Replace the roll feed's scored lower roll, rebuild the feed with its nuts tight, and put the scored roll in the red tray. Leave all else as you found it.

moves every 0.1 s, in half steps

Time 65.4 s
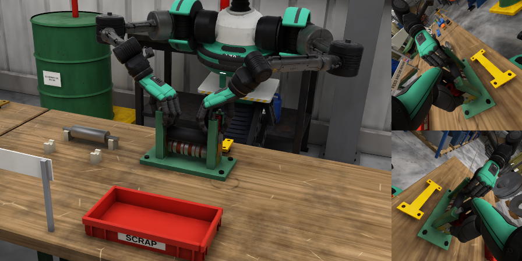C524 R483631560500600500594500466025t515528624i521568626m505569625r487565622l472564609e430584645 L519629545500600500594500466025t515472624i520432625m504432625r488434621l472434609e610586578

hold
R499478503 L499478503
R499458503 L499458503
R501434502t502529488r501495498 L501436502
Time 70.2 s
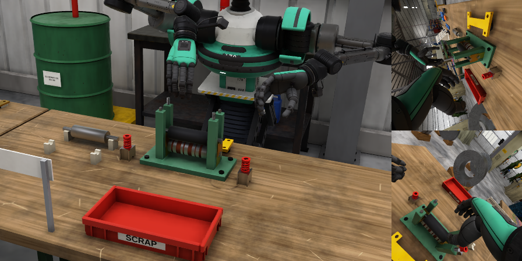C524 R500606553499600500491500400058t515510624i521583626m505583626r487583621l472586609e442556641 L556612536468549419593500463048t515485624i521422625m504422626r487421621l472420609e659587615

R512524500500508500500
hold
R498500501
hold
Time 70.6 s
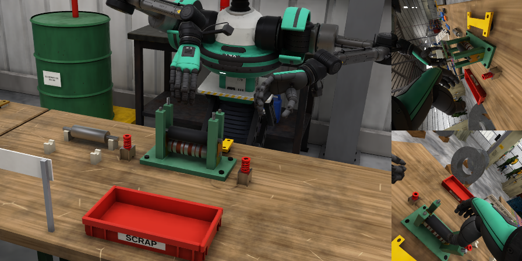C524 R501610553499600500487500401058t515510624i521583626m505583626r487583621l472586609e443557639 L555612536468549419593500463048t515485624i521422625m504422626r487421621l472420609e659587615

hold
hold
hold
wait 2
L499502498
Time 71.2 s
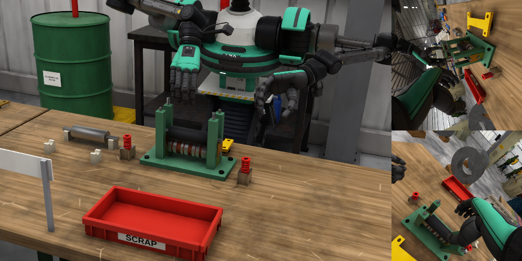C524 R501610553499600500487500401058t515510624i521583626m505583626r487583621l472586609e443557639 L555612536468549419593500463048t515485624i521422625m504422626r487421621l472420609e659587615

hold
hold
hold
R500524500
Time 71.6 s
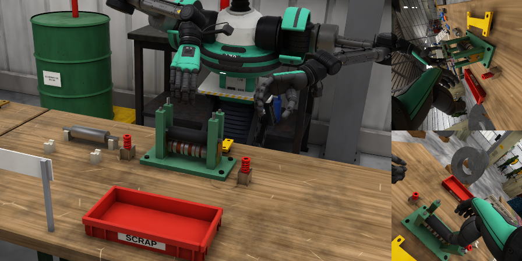C524 R501610553499600500487500401058t515510624i521583626m505583626r487583621l472586609e443557639 L555612536468549419593500463048t515485624i521422625m504422626r487421621l472420609e659587615

R500552500
R500582500502502499500
R497598499e497534485
R498598501e497532488
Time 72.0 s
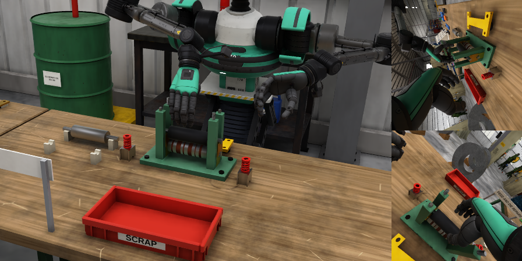C524 R501628553500600501486501401058t515510624i521583626m505583626r487583621l472586609e443563637 L555612536468550419593500463048t515485624i521422625m504422626r487421621l472420609e659587615

R500582500e500528486
R501560502
R500536500
R500518500
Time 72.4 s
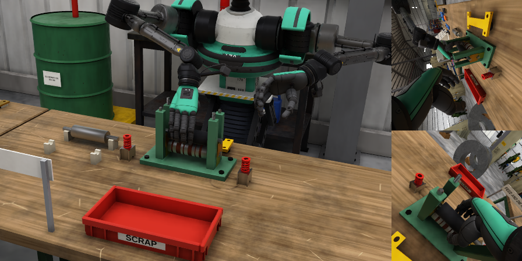C524 R501640553500600501486501401058t515510624i521583626m505583626r487583621l472586609e443568634 L555612536468549419593500463048t515485624i521422625m504422626r487421621l472420609e659587615

R500504500
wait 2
Rt500507501i500495500m499494500r500494500l500495500
Rt500512501i500489500m499489500r500489500l500489500
Rt500512500i500489499m500488499r500488500l500489500
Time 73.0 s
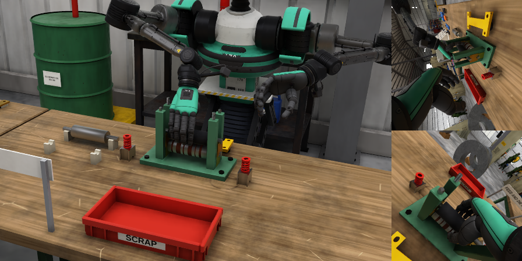C524 R501640553500600500486500401047t515516625i521578626m504578626r487578621l472580610e443568634 L555612536468549419593500463048t515485624i521422625m504422626r487421621l472420609e659587615

Rt500511500i500487500m500487500r500488500l500489500
Rt500509500i500499500m500495500r500495500l500496500
Rt500500499i500499500m500501500r500496500l501495500
Rt501515496i500491497m500498498
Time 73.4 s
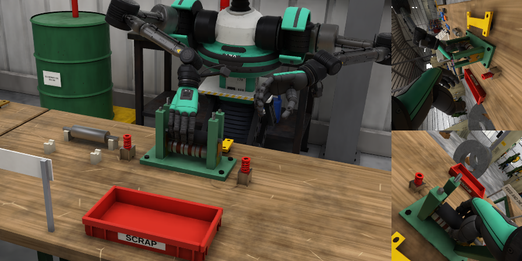C524 R501640553500600500486500401035t515522625i521574626m504571626r487568621l472571610e443568634 L555613536468550419593500463048t515485624i521422625m504422626r487421621l472420609e659587615

Rt503529490i499482495m501492497r501496499
Rt504538485i499477493m501489496r501495499
Rr501494498
Rt503537485i500476493m500488496l500498500
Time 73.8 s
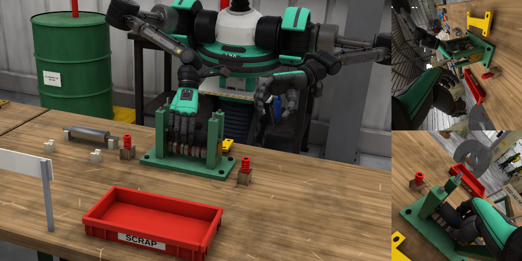C524 R501640553500600500486500401031t516525624i521572625m504570625r488567621l473568610e443568634 L555612536468550419593500463048t515485624i521422625m504422626r487421621l472420609e659587615

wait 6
R503494501
hold
hold
Ri499482495r500495499l500515500
Rl501514500
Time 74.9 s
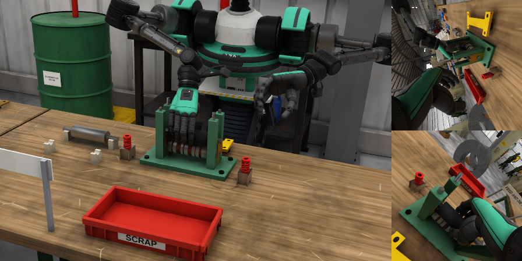C524 R501640553500600500486500401031t516525624i521572625m504569625r488567621l473570610e443568634 L555613536468550419593500463048t515485624i521422625m504422626r487421621l472420609e659587615

Rl501512500
Rl500507499
Rl499506500
Ri500484496
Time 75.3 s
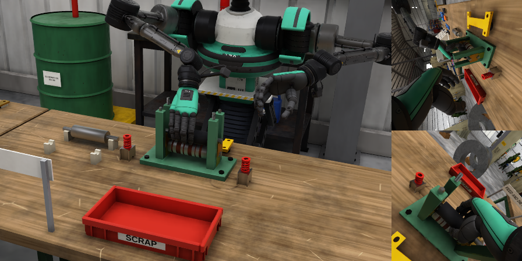C524 R501640553500600500487500401031t516525624i521572625m504569625r487567621l473584609e443568634 L555613536468550419593500463048t515485624i521422625m504422626r487421621l472420609e659587615

Rl500502500
hold
hold
R500482500
R500468500
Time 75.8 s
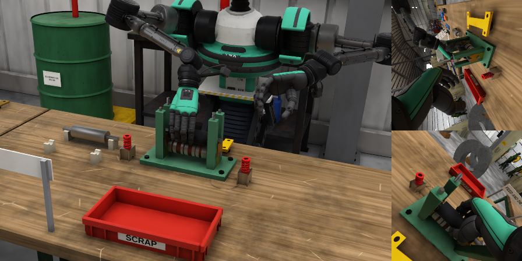C524 R501639553500600501487501401031t516525624i521573625m504570625r487568622l472586610e443568634 L555613536468550419593500463048t515485624i521422625m504422626r487421621l472420609e659587615

R502446499
R501428502
R501408502e500466514
R499406503e503462515
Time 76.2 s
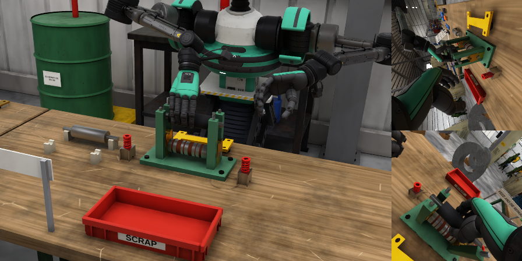C524 R501625553500600500486500401031t516526624i521573626m504570625r487568622l472586610e442564636 L555612536468550419593500463048t515485624i521422625m504422626r487421621l472420609e659587615

R501408502e504464514
R501414502e503472512
R501410502e506468513
R493416504e503472515
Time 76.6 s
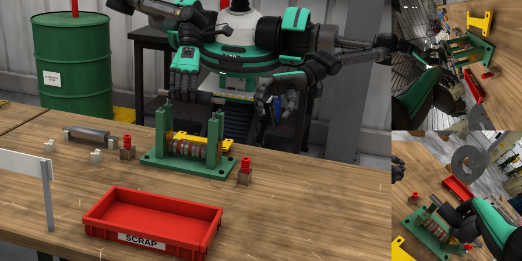C524 R501608553500600501486501401031t516526624i521573626m504570625r487568622l472586610e443557639 L555613536468550419593500463048t515485624i521422625m504422626r487421621l472420609e659587615

R461436506e483488525
R423462507e464502537
R396482508e450512551
R388490510e451516553
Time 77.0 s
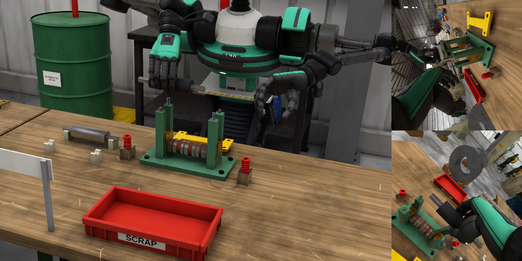C524 R484602554500600501486501401031t517526624i521573626m504570625r487568622l472586610e437557646 L555613536468550419593500463048t515485624i521422625m504422626r487421621l472420609e659587615

R386494512e456520550
R391492511e460522549
R392490510e465524546
R392490510e472520542
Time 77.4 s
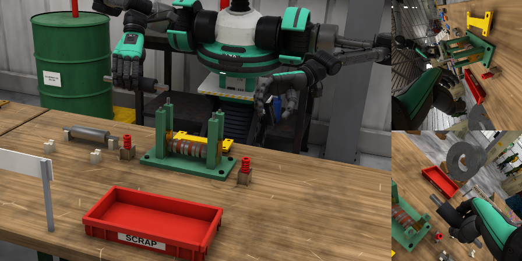C524 R460603555500600501487501401031t517526624i521573626m504570625r487568622l472586610e428562656 L555613536468550419593500463048t515485624i521422625m504422626r487421621l472420609e658587615

R391490511e477516538
R391492511e481514534
R395506511e483518530
R402524511e485524524
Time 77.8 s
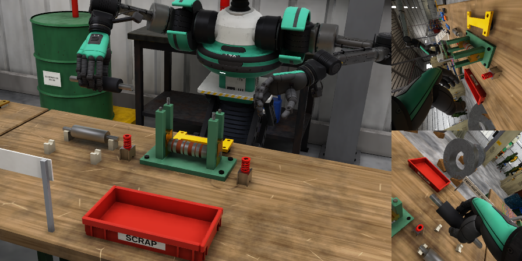C524 R436605557501600501487501401031t517526624i521573626m504570625r487568622l472586610e424566663 L555613536468550419593499463048t515485624i521422625m504422626r487421621l472420609e659587615

R418550510e486530519
R432568506e488530515
R445586507e489532509
R451588505e493532507
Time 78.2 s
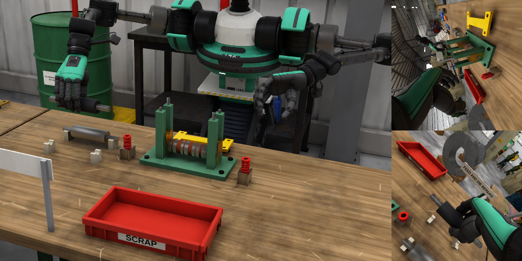C524 R422623558501600501487501401031t517526624i521573626m504570625r487568622l472586610e421573666 L555613536468550419593499463048t515485624i521422625m504422626r487421621l472420609e659587615

R457590507e494534502
R464584507e496532500
R480572506e498526497
R494552502e500516496
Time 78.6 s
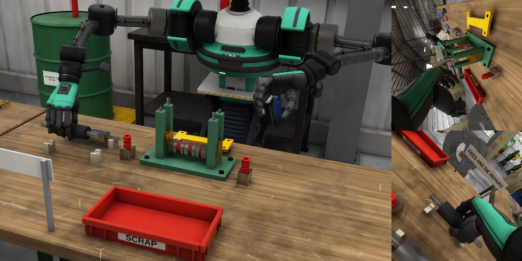C524 R415642558501600501487501401031t517526624i521573626m504570625r487568622l472586610e420580666 L555613536468550419593499463048t515485624i521422625m504422626r487421621l472420609e659587615

R501520502
R502500503499502503500
hold
hold
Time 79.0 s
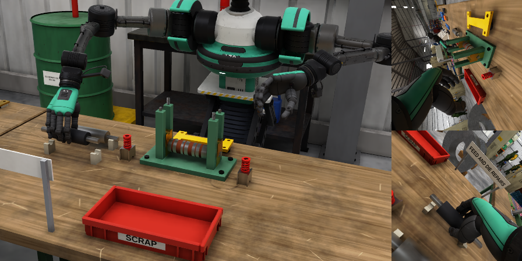C524 R415644558500600501486501401031t517526624i521573626m504570625r487568622l472586610e420581666 L555613536468550419593499463048t515485624i521422625m504422626r487421621l472420609e659587615

hold
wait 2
R505504504500498500500
R505518508
R504526507501498502500 L502498503
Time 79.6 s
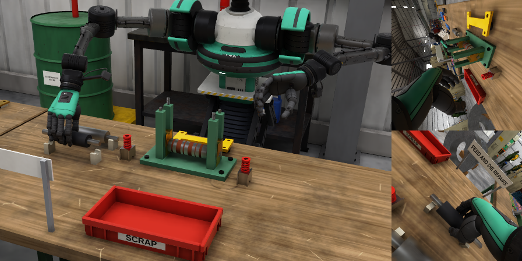C524 R415648559500600501487501401031t517526624i521573626m504570625r487568622l472586610e420582666 L555613536468550419593499463048t515485624i521422625m504422626r487421621l472420609e659587615

R502522503
R504518502
R502512503
hold
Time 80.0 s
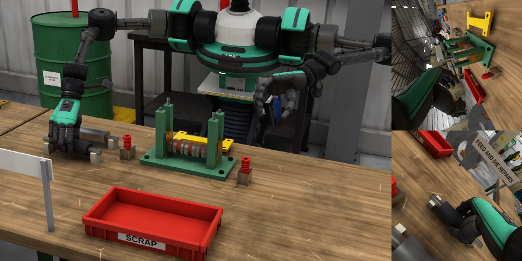C524 R415654559499600501488501401031t517526624i521574626m504570625r487568622l472586610e420584665 L555613536468550419593499463048t515485624i521422625m504422626r487421621l472420609e659587615

hold
hold
R502498503t501528490i500487497m500491497r500496499
Rt500510498i500496499m500497499r500498500 L502496503
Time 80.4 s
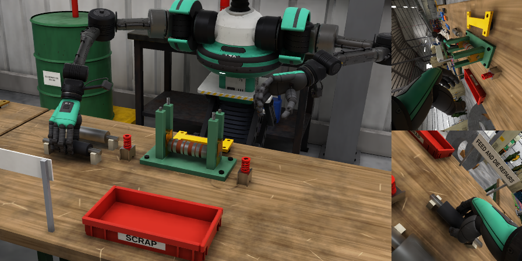C524 R415654559499600501488501401031t516526624i521574626m504570625r487568622l472586610e420585665 L555613536468550419593499463048t515485624i521422625m504422626r487421621l472420609e659587615

R502494503t500499500i500501500m500501500r500501500 L502494503
R501488502t500499500i500501500m500501500r500501500l500502500 L501492502
R501468502t500498500i500501500m500501500r500502499l500503500 L501488502
R502442503498498501500t500499500i500501500m500501500r500502500 L499482503
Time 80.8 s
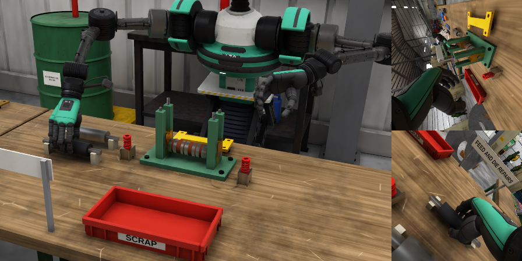C524 R415651559499600501488501401038t516523624i521577626m504573626r487570622l472589609e420584665 L555611536468550419593500463048t515485624i521422625m504422626r487421621l472420609e659587615

R505414504496492505500t500494500i500504500m500504500r500507500l500504498e496472517 L495476503
R508396505495486510500t499492500i500505500m500506500r500508500l500506498e497464521 L489472505
R512386504490474521500i500502500l500505498 L478474510
R518384505483462530500t499497500i500498500m500502499l500502499 L464478514
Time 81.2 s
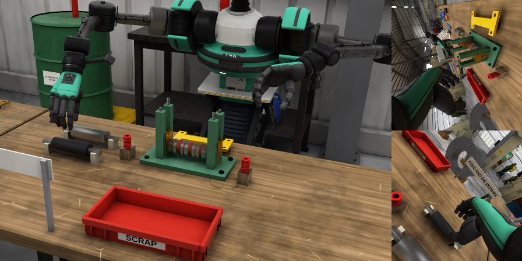C524 R417630559491599495499495400049t516516624i521581626m503578626r487578622l472593608e419578670 L553606537468550419593499463048t515485624i521422625m504422626r487421621l472420609e658586613

R520384506478456533500l500499501 L454484518501500502500
R526392507478456533500l500497501 L451494520
R553418509478456533500l500496501e499486532 L451498520
R580450510480456535500 L451500520
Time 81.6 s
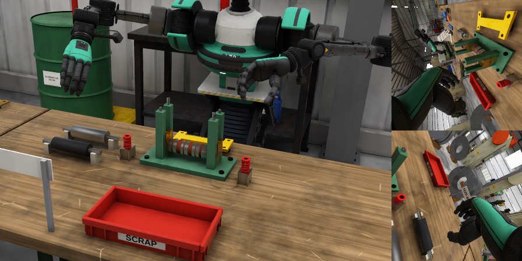C524 R423608560472592473534483407048t515515624i521578626m504579625r487579622l473588610e418575678 L542604541468550420593500463048t515485624i521422625m504422626r487421621l472420609e653587607

R604478509481456534500l500498500 L451500520
R616496511480456532500l500499499 L449500521e471496466
R622504512480458532500l500498500 L449498521500500500500
R620504513480458532500l499500499 L451498520
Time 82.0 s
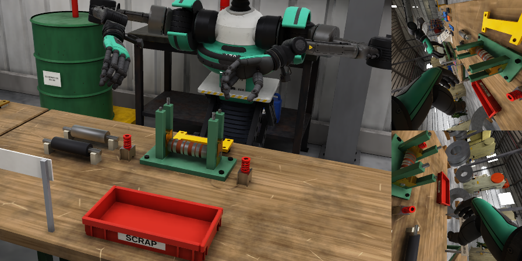C524 R446605561463578449566483426048t515515624i521578626m504579625r487579622l474581611e418576682 L531604545468550420593500463048t515485624i521422625m504422626r487421621l472420609e647586600

R620504513480456532500l498501499 L454500518
R619504511480456532500l498502498 L458500515
R616504511482458531500e506492472 L465504513
R608504509482460528500e504490469 L476508511
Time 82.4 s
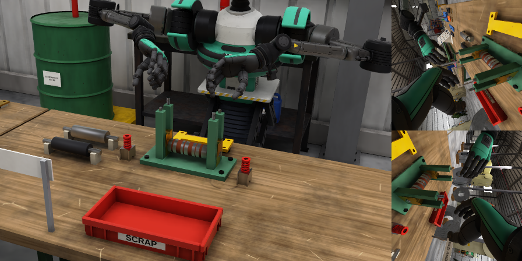C524 R472605563466559427588493453048t515515624i521578626m504579625r487579622l472580611e418576678 L522605548468550420593500463048t515485624i521422625m504422626r487421621l472420609e641588593

R581514507487470520500e503496472 L485512507
R549522506491482513500l500500499 L493512504
R523516502496492505500
L501502502
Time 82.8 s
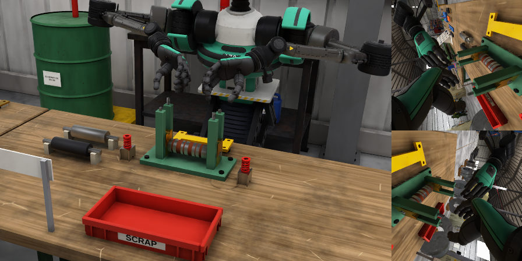C524 R484608564472550418595500468048t515515624i521578626m504579625r487579622l472581609e419576674 L520607549468550420593500463048t515485624i521422625m504422626r487421621l472420609e639589592

R500500500500500500500
R498498501 L500500500
hold
hold
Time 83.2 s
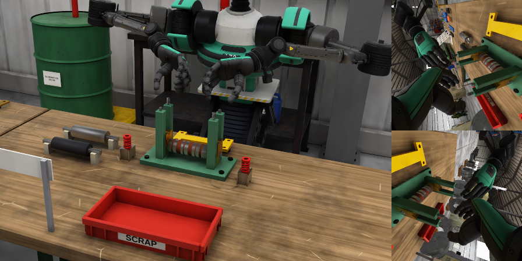C524 R484608564472550418595500468048t515515624i521578626m503579625r487579622l472581609e419576674 L520607549468550420593500463048t515485624i521422625m504422626r487421621l472420609e639589592

R500500500
R500500500
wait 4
R498502501
hold
R500502500
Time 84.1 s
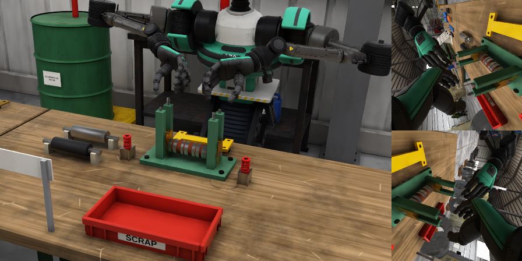C524 R484609564472550418595500468048t515515624i521578626m504579625r487579622l472581609e419576674 L520607549468550420593500463048t515485624i521422625m504422626r487421621l472420609e639589592

hold
hold
R500522500t500503500i500497500m500497500r500497500l501497500 L501522502t500497500i500503500m500502499r500502500l501502500
R500546500t500505499i500497499m501499500 L501546502t501492499m500503499
R499566498t501515498i500492499m501496500 L501564502t500498500i500502500m500502500
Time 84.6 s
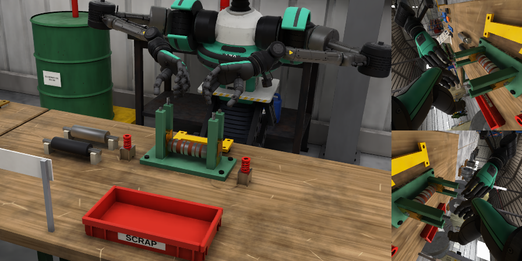C524 R484613564472550418595500468044t515518624i521576626m504577625r487577622l473579609e418578673 L520612549468550420593500463044t515482624i521424625m504423625r487423621l473421609e640591593

R499574498t500503500i500497500m500499500 L500572500t501492499i500504500m500502500r500501500l500501500e502522503
R500580500t500497501i500501500 L501578502t500502500i500500501m500500501
R501578502 L501576502i500499500
R499574503499498503500 L501574502
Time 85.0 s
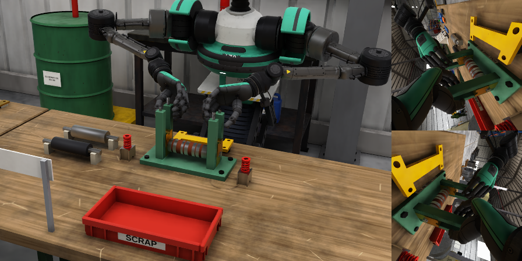C524 R484630564473550418595499468041t515520624i521574625m504576625r487576622l473578609e418587672 L520628549468550420593500463040t515480624i521425626m504424626r487424621l473422609e640597593

R498568501 L501566502t500502501
R500552500500500500500 L500550500
R500534500 L498534501m500500499
R501516502 L499516503
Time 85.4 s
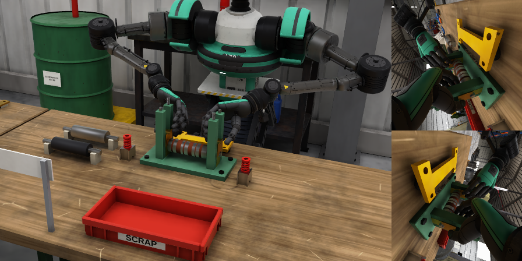C524 R484641564473550418595500468042t515519625i521575625m504576625r487576622l473578609e419594671 L520640549468550420593500463043t515482625i521424625m504424626r487424622l473422609e639602594

R501504502 L501504502
hold
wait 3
Rt500506500i500496500m500495500r500494500l500493500 Lt500494500i500505500m500505500r500505500l500505500
Rt500512500i500490500m500489500r500489500l500488500 Lt500488500i500511500m500511500r500511500l500511500
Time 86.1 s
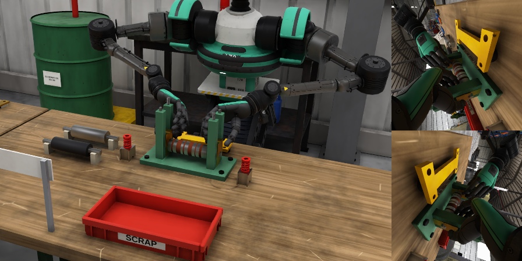C524 R484642564473550418595500469040t515520625i521575625m504575625r487575622l473577609e419595671 L520640549468550420593500463041t515481625i521425625m504425625r487425622l473423609e639603594

Rt500512500i500489500m500488500r500488500l500487500 Lt500487499i500512500m500511500r500512500l500512500
Rt500507500i500489500m500490500r500494500l500495500 Lt500492499l500507500
Rt501513496i500496499m500499499r501500500l500501500 Lt501490497i500503499m500500499r500502500l500501500
Rt503528489i499490496m501496497 Lt502476491i499510496m500504497
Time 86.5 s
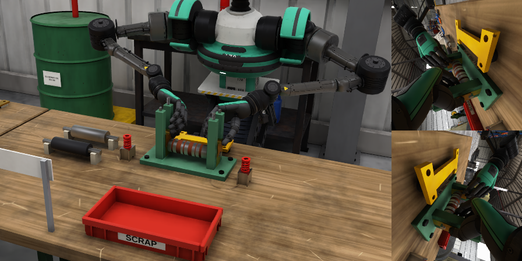C524 R485642564473550418595500469027t515525625i521567626m504567626r487565622l473566609e419595671 L520640549468550420593500463027t515474625i521432626m504432626r487436622l472434609e639603594

Rt504539482i499484493m501492495r500501500 Lt504463484i499518493m500508496
Rt504535484i499481493m501490495 Li499520493m501510496
Rt504535484i499477493m500486495r500497500l500497500 Lt504465485i500522493m501512496r500502500l500502500
hold
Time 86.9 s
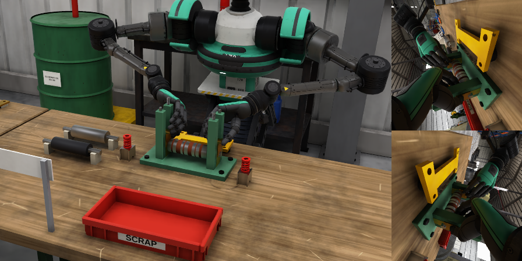C524 R484642564473550418595500468025t515530624i520569625m504570625r488564622l472567609e419595671 L521640549468550419593500463025t515471624i521431625m504431625r487436622l472434609e639603594

hold
hold
hold
R502480499 L498480501
R502456499 L498458501
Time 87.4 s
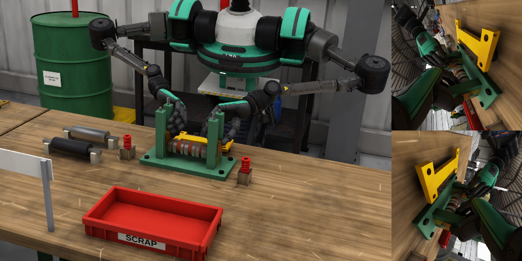C524 R484641564473551418595500468025t516529624i520569625m503569625r488563622l472565609e419594671 L521640549468550420593500463025t516471624i522432625m505431625r487437622l472435609e639602594

R502432499e497456502 L500432500
R502418499 L501418502
R502412499 L500414500
R502412499 L500414500
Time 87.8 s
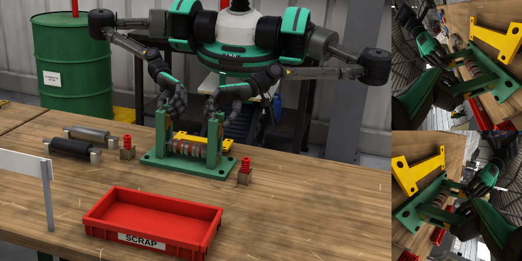C524 R484626564473550418595500469025t516529624i520569625m504569625r488563622l472565609e418585672 L520625549468550420593500463025t517471624i523432625m505431625r487437622l472435609e640595593

R502412499 L500414500
R503412501 L500414500
R503412501497500499500t502535484i500478493 L501416502e498464497
R499416506497498499500 L508422502
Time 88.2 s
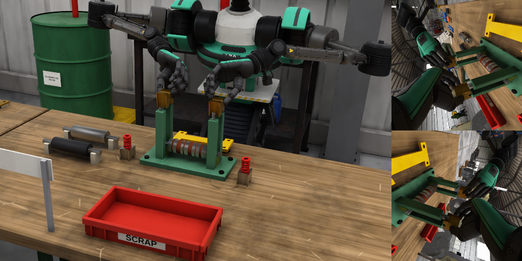C524 R484609564473550418595500469025t516530624i520569625m503569625r488563622l472565609e419576674 L520607549468550420593500463025t517471624i523432625m505431625r487437622l472435609e640588592

R471440528500490500500 L540446500500508500500
R443468551500482500500 L575472499500518500500
R429488563497478499500 L593490500500524500500
R427504564497478499500 L598504501500524500500
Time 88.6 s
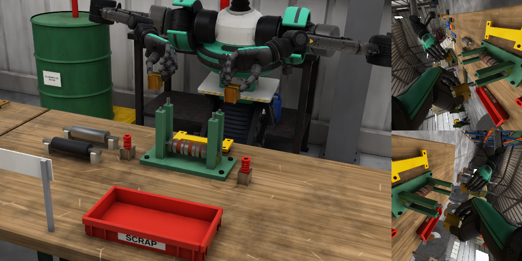C524 R474601573482550415598500480025t516530624i521569626m503569626r488563622l472565609e417577690 L533600549459551424588500453025t516471624i522431625m505431625r487437622l472435609e650585603

R430524557500478500500 L592524498501522502500
R449564540500484500500 L565564498501516502500
R470602524500490500500 L539602498500508500500
R483624511 L521624499500504500500
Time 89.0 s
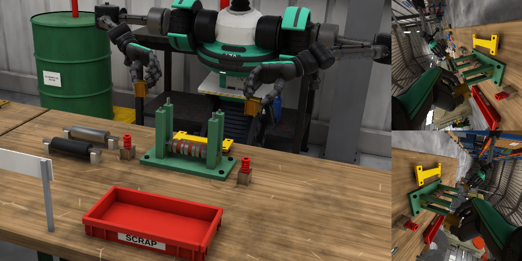C524 R465614581493550414600499492025t516530624i521569626m503569626r488563622l472565609e418585703 L547612550450550430582501442025t516471624i522431625m505431625r487437622l472435609e658587615

R492626505 L509626499
R498626504501500502500 L504626502
R496620505 L505620504
R496602505t501534485i500477492m501486495 L505602504
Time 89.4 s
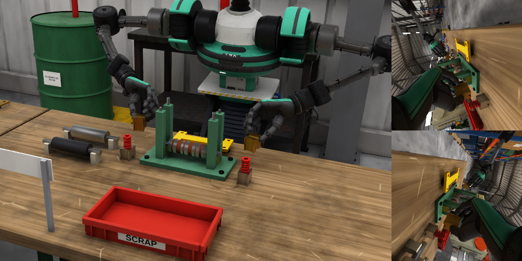C524 R463641582494550414600499492025t516530624i521569626m503569626r488563622l472565609e418589700 L548639549449550430581501442025t516471624i522431625m505431625r487437622l472435609e657591613

R496580505499500503500 L505580504
R498554504 L502554503
R499532503 L502532503
R501514502 L501512502
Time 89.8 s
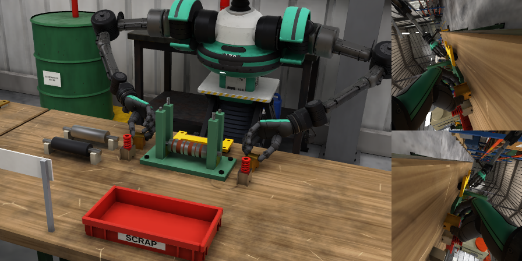C524 R463654582493550414600500492025t514530624i522569625m504570626r488563622l472565609e417592697 L548652550449550430581501442025t516471624i522431625m505431625r487437622l472435609e656595611

hold
hold
hold
Rt503525491i498485495m500489496 Lt501475491i498516495m500509497
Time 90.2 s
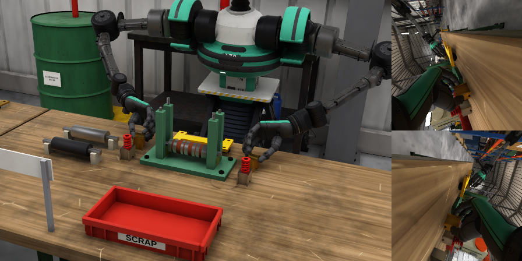C524 R463654582493550413600500492025t513530624i522569625m504570626r488563622l472565609e417592696 L549653550449550430581501442025t516471624i522431625m505431625r487437622l472435609e656595611

Rt501508498i499495499m500497499 Lt500493498i499505499m500503499
R501498502t500499500i500501500m500501500r500501500l500501500 L498498501t500501500i500499500m500499500r500499500l500499500
R500492500t500499500i501502500m500502500r500502500l500502500e502506506 L500492500t500501500i501499500m500499500r500498500l500498500
R500468500t500499499i501502500m500502500r500503500l500503500 L500468500t500501500i501498500m500498500r500497500l500497500
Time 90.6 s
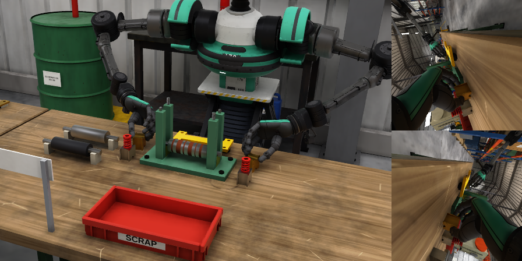C524 R463653582493550414600500492030t514527624i522571625m504571626r488564622l472566609e417593697 L549652550449550430581501442029t516474624i522429626m504429625r487436622l472433609e656595611

R500440500t500499500i501502500m500503500r500503500l500503500 L500440500t500501500i500498500m500498500r500497500l500497500
R496414500502506496500t500493500i500506500m500506500r500508500l500508500 L497412499507492500500t500508500i500494500m500494500r500492500l500492500
R489406502508514490500t501487500i499511500m500510500r500512500l500512500 L496396500516482502500t499513500i499489500m500489500r500487500l501487500
R482430498511522484500t501485500i499512500m500511500r500516500l501513500 L491400501521474503500t499514500i499489500m500488500r500487500l501487500
